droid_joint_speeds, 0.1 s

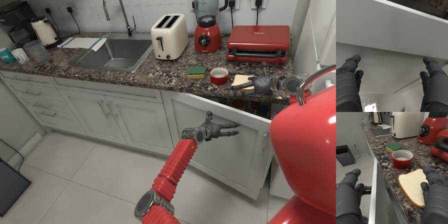R joints 29 7 12 122 33 -83 72, 623 -258 455, 86 33 -38, 35 -94 0, 126, tips 18 -74 147, 18 74 147, -18 74 147, -18 -74 147. L joints 55 12 -65 76 -107 35 -104, 602 -157 255, 30 -82 -49, -87 -45 22, 126, tips 18 74 147, 18 -74 146, -18 -74 147, -18 74 147. Torso joints 362. Camera 21 250 1054, 70 -18 -69, -39 -90 -16

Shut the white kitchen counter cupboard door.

[0.00, 0.00, -0.01, 0.00, -0.01, 0.00, 0.00, 0.00, 0.000, 0.000, 0.000, 0.000, 0.000, 0.000, 0.000, 0.000, 0.000, 0.000, 0.000, 0.000, 0.03, -0.27, 0.01, -0.37, 0.09, -0.21, -0.29, 0.00, 0.000, 0.000, 0.000, 0.000, 0.000, 0.000, 0.000, 0.000, 0.000, 0.000, 0.000, 0.000, 0.000]
